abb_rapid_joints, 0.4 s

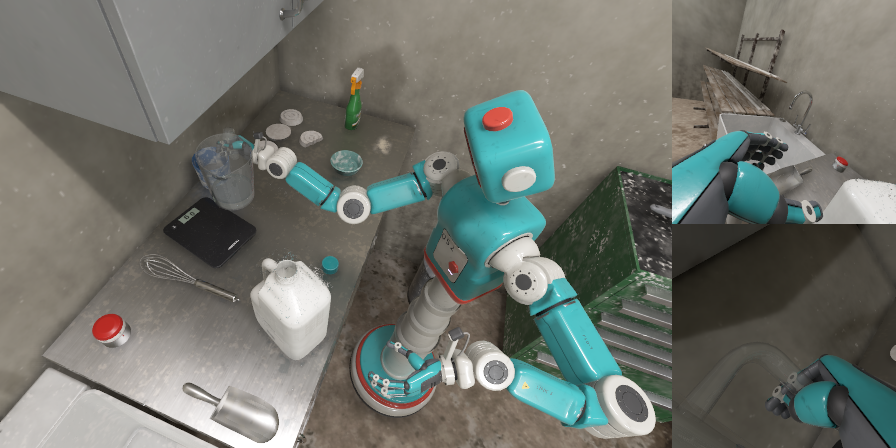R joints 63 11 44 64 -28 -24 92, 493 -446 1173, 98 -16 9, -15 -98 -13, 0, tips 9 41 76, 12 20 76, 3 23 78, -8 28 80, -18 32 70. L joints 30 84 -20 134 38 -34 134, 370 164 1172, 52 -82 -26, -85 -53 0, 50, tips 10 -1 82, 14 -61 83, 2 -61 83, -8 -61 80, -18 -61 71. Torso joints 432. Camera 547 274 1748, -30 -54 -79, -91 41 7
T_ROB_R: MoveAbsJ [63.3,10.7,43.7,64.0,-27.6,-24.1,91.9], vmax, fine, tool0;
T_ROB_R: g_MoveTo 0.0;
T_ROB_R: Set_thumb [8.6,40.8,75.7];
T_ROB_R: Set_index [12.4,20.4,76.3];
T_ROB_R: Set_middle [3.4,23.4,77.6];
T_ROB_R: Set_ring [-8.0,28.4,79.8];
T_ROB_R: Set_little [-18.4,31.6,70.5];
T_ROB_L: MoveAbsJ [30.3,84.0,-20.4,134.1,38.1,-33.7,134.2], vmax, fine, tool0;
T_ROB_L: g_MoveTo 50.2;
T_ROB_L: Set_thumb [9.6,-1.0,82.0];
T_ROB_L: Set_index [13.9,-60.8,82.6];
T_ROB_L: Set_middle [2.4,-61.3,83.1];
T_ROB_L: Set_ring [-8.2,-61.4,79.9];
T_ROB_L: Set_little [-17.6,-61.3,71.1];
Set_torso [432.2];

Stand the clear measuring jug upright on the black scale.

T_ROB_R: MoveAbsJ [65.0,9.2,50.8,59.3,-37.0,-18.3,96.3], vmax, fine, tool0;
T_ROB_R: Set_thumb [15.7,56.7,63.8];
T_ROB_R: Set_index [10.8,5.1,62.1];
T_ROB_R: Set_middle [3.5,20.0,75.1];
T_ROB_R: Set_little [-19.8,27.5,69.6];
T_ROB_L: MoveAbsJ [30.3,84.0,-20.4,134.1,38.0,-33.6,134.3], vmax, fine, tool0;
T_ROB_L: g_MoveTo 49.8;
T_ROB_L: Set_thumb [9.7,-1.0,82.0];
T_ROB_L: Set_little [-17.8,-62.3,70.6];
